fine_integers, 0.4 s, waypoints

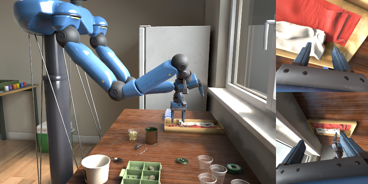R 686 -155 1001, 28 57 -77, -94 0 -34, 94. L 625 137 788, 0 1 -100, -98 -18 0, 56. Base. Camera 619 -1282 1215, -17 97 -17, 98 17 0
68596,-15540,100132,-18422,16474,2425,9400,62504,13731,78771,-24138,20085,95,5641,0,0,0

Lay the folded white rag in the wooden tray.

68584,-15541,100119,-18422,16473,2428,9400,63379,13796,78759,-24172,20025,68,4040,9,-5,0
